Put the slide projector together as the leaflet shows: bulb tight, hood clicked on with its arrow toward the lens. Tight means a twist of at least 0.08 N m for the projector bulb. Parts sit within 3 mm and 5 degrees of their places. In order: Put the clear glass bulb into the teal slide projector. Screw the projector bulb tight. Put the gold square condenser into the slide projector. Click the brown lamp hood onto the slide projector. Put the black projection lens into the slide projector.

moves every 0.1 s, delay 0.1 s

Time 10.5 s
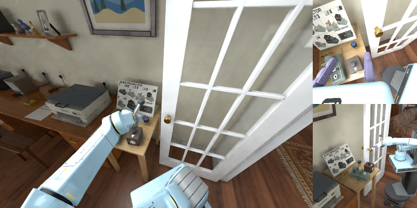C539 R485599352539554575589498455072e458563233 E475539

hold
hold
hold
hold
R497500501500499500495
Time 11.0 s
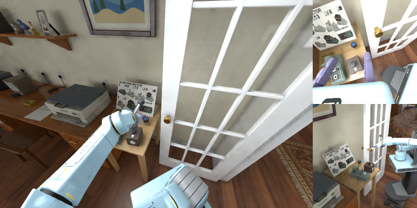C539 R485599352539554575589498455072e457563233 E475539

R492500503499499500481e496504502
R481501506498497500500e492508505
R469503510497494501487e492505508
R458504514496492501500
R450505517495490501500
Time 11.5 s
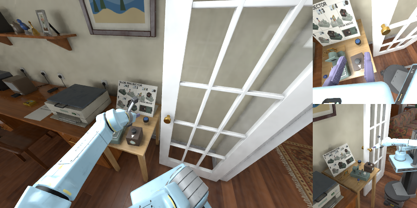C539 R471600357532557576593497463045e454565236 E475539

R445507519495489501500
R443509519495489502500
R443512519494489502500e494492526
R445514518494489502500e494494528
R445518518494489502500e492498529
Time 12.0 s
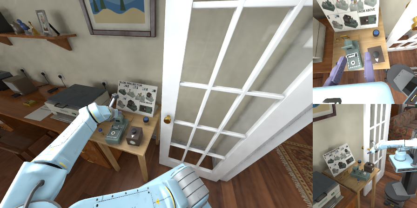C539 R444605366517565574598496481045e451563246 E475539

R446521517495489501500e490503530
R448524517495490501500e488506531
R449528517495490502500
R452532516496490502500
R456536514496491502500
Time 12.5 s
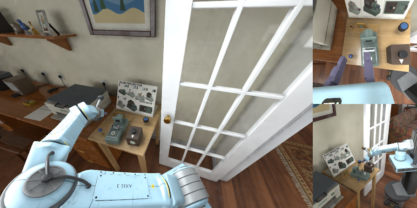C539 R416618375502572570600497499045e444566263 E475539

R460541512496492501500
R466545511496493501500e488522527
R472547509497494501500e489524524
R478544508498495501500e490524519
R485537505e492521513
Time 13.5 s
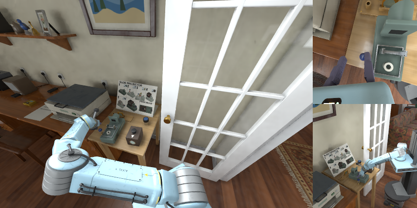C539 R393651382491577563599500515045e434585281 E475539

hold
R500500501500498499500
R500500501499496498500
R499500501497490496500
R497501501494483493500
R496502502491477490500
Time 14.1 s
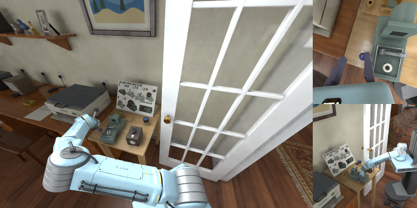C539 R393651382488578561597497523045e435583284 E475539

R495503502490471488500e512483533
R495503502489468487500e508494531
R496504502488467487500e503506528
R496504502487466486500e500515527
R496505502488466486500e501518530
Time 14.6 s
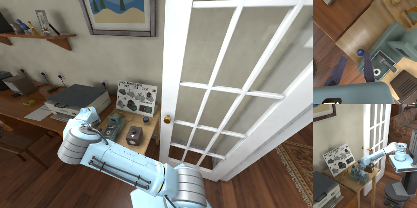C539 R391653383481592534565486575045e440580302 E475539

R497507503488466486500e502522534
R498510503488467486500e503528536
R498512502489471488500e503531535
R499514502491475490500e503533532
R500514502493482492500e504531523
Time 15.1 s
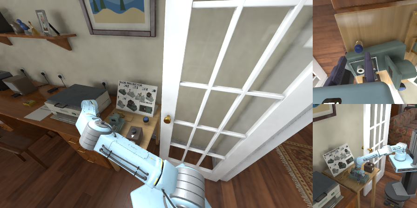C539 R389657384492599508513493599045e441590316 E475539

R500513501496489495500e502523516
R499508500498494498500e502512509
R500505500499498499500e502505504
hold
hold
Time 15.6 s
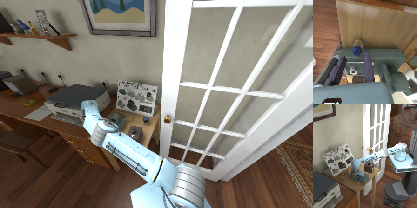C539 R389662385500600500493500600045e442601324 E475539

hold
R500502500
R500505500500500500497
R501511499
R502517498500500500497
R502520497
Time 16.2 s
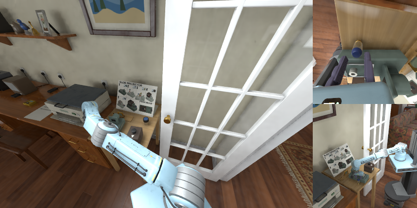C539 R389666385500600500493500600041e441602323 E475539

R501521496
R500517497
R500512498
R500507498
hold
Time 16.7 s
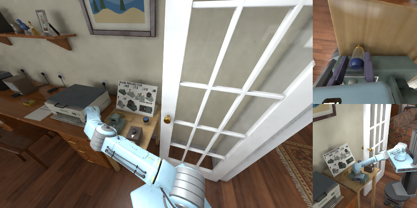C539 R390675383500600500493500600040e440606321 E475539

hold
R500500500500500500484
hold
hold
hold
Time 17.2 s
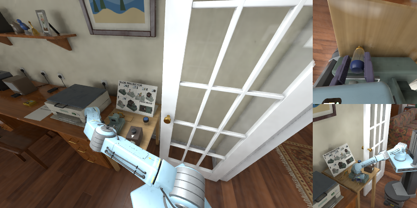C539 R389675383500600500493500600027e440606321 E475539

R500500500500500500494
hold
hold
R500499500
R500496500
R500489500
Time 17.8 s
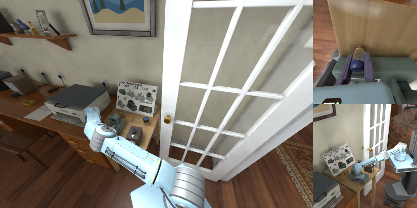C539 R390675383500600500493500600026e440606321 E475539

R501482500500499500500
R501471499500497500500
R502461498500493500500e504473496
R505454496500485500500e505466494
R509450495500476500500e506462490
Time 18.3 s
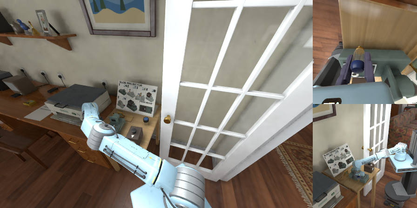C539 R390662382500600500487500599026e441598320 E475539

R511452491500466500500
R514459490500459500500
R515471489499457499500
R515481489500457499500e506473485
R514491489500458500500e505478485
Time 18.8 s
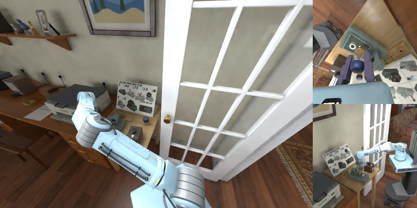C539 R397639377500600500424500565026e444576310 E475539

R513498489500459500500e503484486
R513507490500460500500
R513515490500460500500
R512521491500465500500
R509523494500474500500
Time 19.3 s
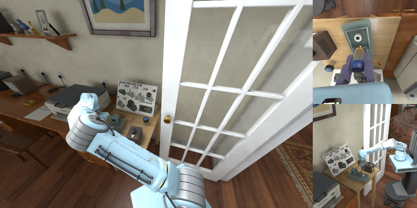C539 R404642372499600500400499495026e445570303 E475539

R506520496500483500500e493509493
R503513498500491499500
R500506499
R500502500
hold
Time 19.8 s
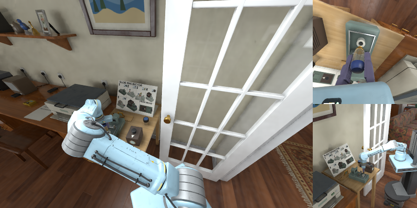C539 R407649370500600500404500474026e443573301 E475539

hold
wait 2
R500501500
R500502501
R500504501
R500505501
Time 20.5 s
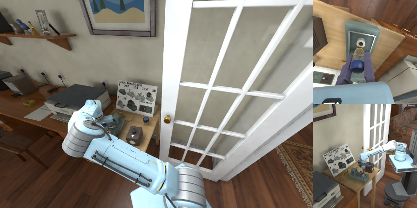C539 R407650371500600500403500474026e442574301 E475539

R500506500501500501500
R500506501
R500506501
R500505501
R500505500
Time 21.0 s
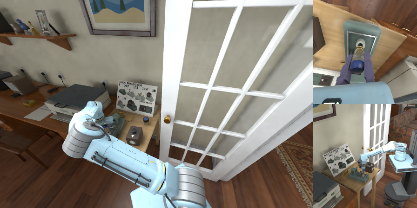C539 R407653371499600501403499474026e442575301 E475539

R500505500
R500506500
R500505500
R500505500
R500506500
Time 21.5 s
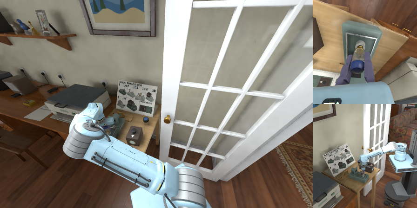C539 R407656371499600501404499474026e441577302 E475539

R500506500
R500500500
hold
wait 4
R500500500500502500500
R499500501500512500500
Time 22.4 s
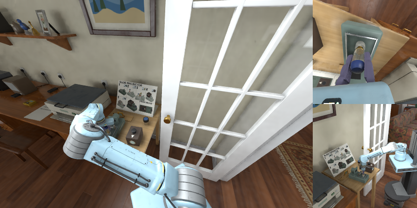C539 R407657371499600501403499474026e441578302 E475539

R499500503500524500500
R500500504501536500500
R501500505501545500500
R501500505500548500500
R502500505500548500500
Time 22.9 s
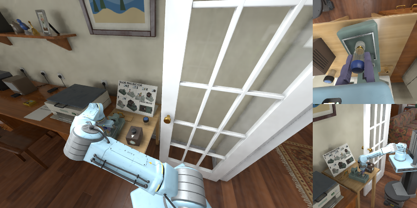C539 R407657373500600501406499534026e439581302 E475539

R503500505501548500500
R504500504501549499500
R505500504501550500500
R505500503501551500500e500500501
R505500502501550500500e501498501
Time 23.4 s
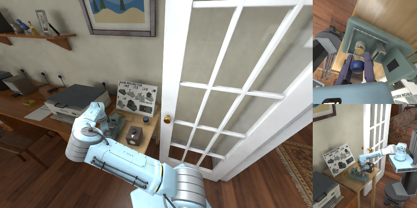C539 R409657375501600501471499596026e438583302 E475539

R505500501501550500500
R505500500501550500500
R505500499501551500500
R505500498501551500500
R504500497501551500500
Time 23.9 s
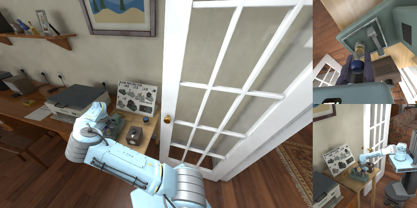C539 R412657374501600499560500580026e438583301 E475539

R503500496501551499500e500498495
R502500496501551499500e500497495
R501500496501551499500
R501500495501551499500
R500500495501551499500
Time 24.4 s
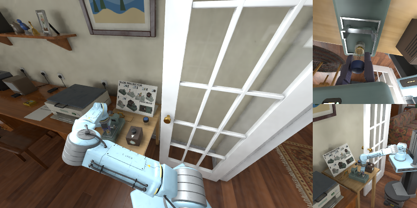C539 R413658372500600498600500496026e437583298 E475539

R499500496501550499500
R498500496501548499500
R497500497500548499500e500499497
R496500497500549499500
R496500498500549499500
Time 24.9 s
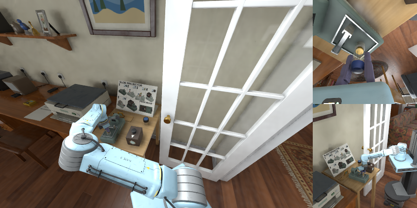C539 R412658369499600499557500418026e437583295 E475539

R495500499500548499500
R496500500500546499500
R496500500500539500500
R497500500500529500514
R499500500500514500511
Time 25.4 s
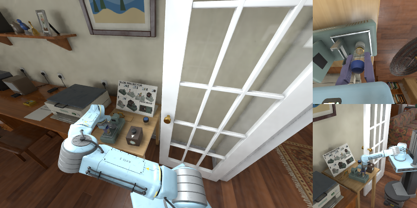C539 R409658369498600500484499401026e436585294 E475539

R500500500500504500500
hold
R500500500500496500500
R501499497500485500500e502495498
R503499496500473500500
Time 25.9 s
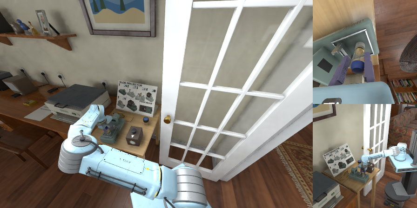C539 R409658368499600500476500403037e436584294 E475539

R505499497499463500500
R507500500499457500500
R508500502500453500500
R507500503500452500500
R506500504500452500500e502497505
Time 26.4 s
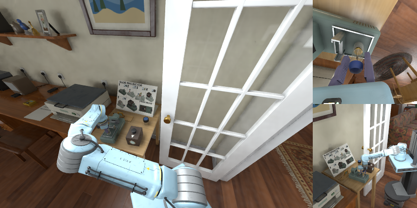C539 R412657368499600499550499413037e437583294 E475539

R505500506500451500500e503496507
R504500506499452500500
R503500507499451500500
R502500508500450500500
R500500508500449500500
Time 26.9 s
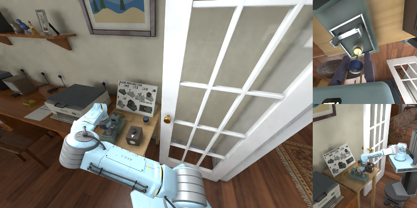C539 R414657371501600499599499487037e438582297 E475539

R498501508499450500500
R498500508499450500500e502499510
R496500507499448501500
R494500506499447501500
R493501505500447500500
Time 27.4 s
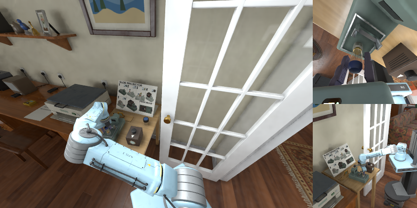C539 R413658375501600500567499575037e438584302 E475539

R493500504500448500500
R492499502499448500500e502499505
R492500500499448500500e502498504
R492500498500448500500e501498501
R492500497500449500500
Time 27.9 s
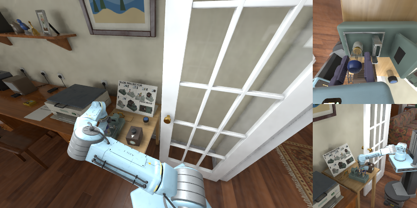C539 R409658376501600501474499597037e439584303 E475539

R493500496499449500500
R494500494499449500500
R495500493500449500500
R497500492500451500500e502493496
R498500492500451500497
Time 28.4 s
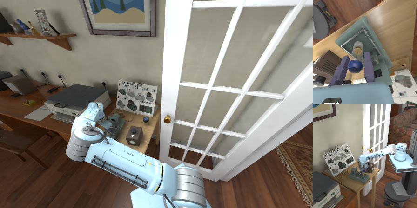C539 R406658374500600501410499543037e438583302 E475539

R500500494500458500500
R500500495500466500500
R501500497499479500500
R501500499500491500500
R501500500
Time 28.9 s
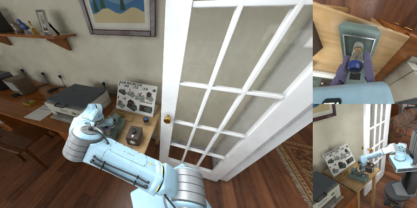C539 R405657371499600501403499474034e439580300 E475539

hold
hold
R502500500500500500494
R504500500500500500490
R503500500
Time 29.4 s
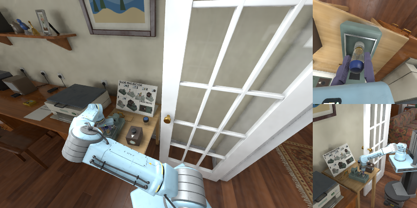C539 R407657371499600501404499473027e439579300 E475539

hold
R500500500500500500494
hold
hold
R500500500500502500500
R500500501500513500500
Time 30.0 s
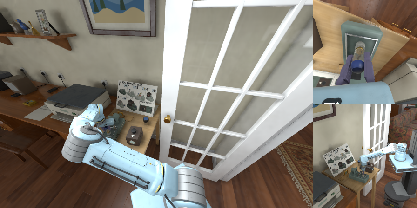C539 R407657371499600501404499473026e439579300 E475539

R500500503500525500500
R501500504500536500500
R501500505500544500500
R502500505500547500500
R503500505500548500500
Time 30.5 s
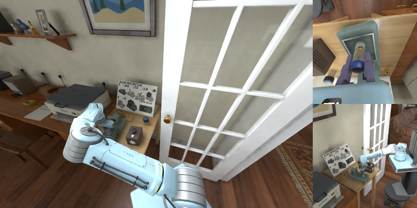C539 R407657373500600501403499525026e439582300 E475539

R504500505500549499500
R505500504501550499500
R506500503501550500500e500500501
R507500502501551500500e501497501
R507500501501551500500
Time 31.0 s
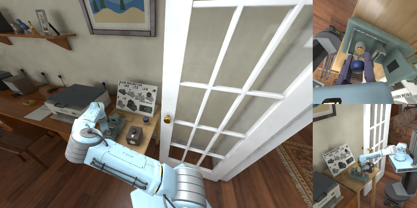C539 R409658375501600501471499596026e438584302 E475539

R507500500501550500500
R507500498501551500500
R506500497501550500500
R506500496501549499500
R505500495501551499500
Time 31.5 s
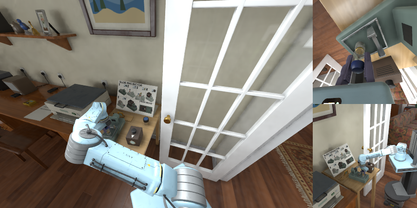C539 R412658374501600500561500579026e437584300 E475539

R504500495501550499500e500497495
R503500494501550499500
R502500494501551499500
R501500493501550499500
R500500494501549499500
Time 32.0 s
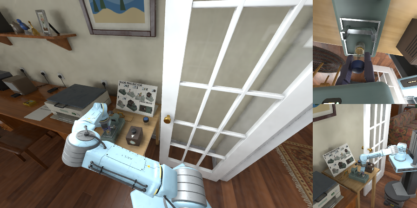C539 R413658372500600499600500505026e437584298 E475539

R499500494500549499500
R498500494500549499500e500498496
R497500495500548499500e500498496
R496500496500548499500e499501497
R496500497500548499500e499502497
